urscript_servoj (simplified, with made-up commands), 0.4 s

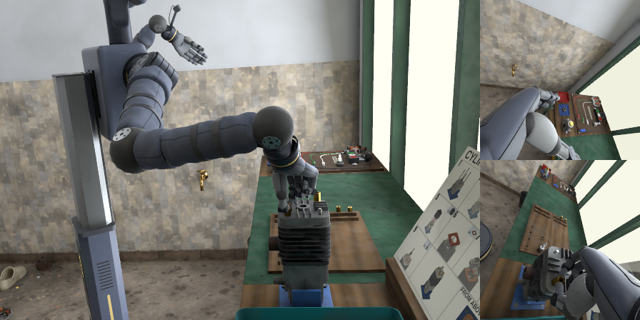R joints -50 51 75 78 99 -96 -79, 186 -668 243, 0 0 -100, 82 57 0, 2, tips 18 34 106, 18 58 108, 7 44 68, -10 40 60, -21 40 54. L joints 42 80 1 125 74 -91 123, 478 370 555, 64 -54 -54, -44 -84 32, 96, tips 15 12 123, 21 -106 124, 4 -106 125, -13 -107 122, -28 -104 102. Torso joints 862. Base. Camera -273 -1347 576, 45 86 -26, 88 -48 -7
right: servoj([-0.8702, 0.8965, 1.3109, 1.3656, 1.7352, -1.6831, -1.3778])
right: rq_move(249)
right: set_thumb([0.018, 0.034, 0.106])
right: set_index([0.018, 0.058, 0.108])
right: set_middle([0.007, 0.044, 0.068])
right: set_ring([-0.010, 0.040, 0.060])
right: set_little([-0.021, 0.040, 0.054])
left: servoj([0.7295, 1.3956, 0.0122, 2.1898, 1.2833, -1.5880, 2.1386])
left: rq_move(0)
left: set_thumb([0.015, 0.012, 0.123])
left: set_index([0.021, -0.106, 0.124])
left: set_middle([0.004, -0.106, 0.125])
left: set_ring([-0.013, -0.107, 0.122])
left: set_little([-0.028, -0.104, 0.102])
set_torso([0.862])
set_base([0.000, 0.000, 0.0000])

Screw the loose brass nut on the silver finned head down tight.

right: servoj([-0.8283, 0.6419, 1.3858, 1.7413, 1.3682, -1.3834, -0.5548])
right: rq_move(255)
right: set_thumb([0.019, 0.042, 0.102])
right: set_index([0.020, 0.048, 0.103])
right: set_middle([0.007, 0.044, 0.064])
right: set_ring([-0.010, 0.041, 0.057])
right: set_little([-0.021, 0.041, 0.052])
left: servoj([0.7255, 1.3967, 0.0150, 2.1892, 1.2837, -1.5861, 2.1381])
set_base([0.000, 0.000, 0.0002])
